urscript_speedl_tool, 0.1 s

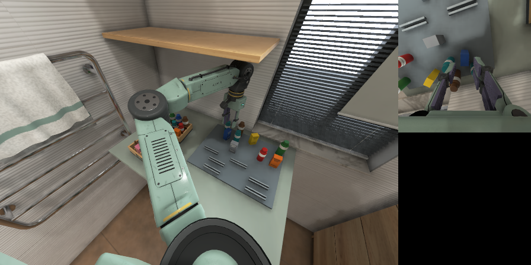R 154 421 518, 0 100 0, -66 0 75, 37. Base. Camera 546, 0 69 72, 100 0 0

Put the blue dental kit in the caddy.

speedl(in_tool([-0.002, -0.003, 0.061, 0.00, 0.00, 0.00]), a=5)
rq_move(176)
set_base([0.000, 0.000, 0.00])
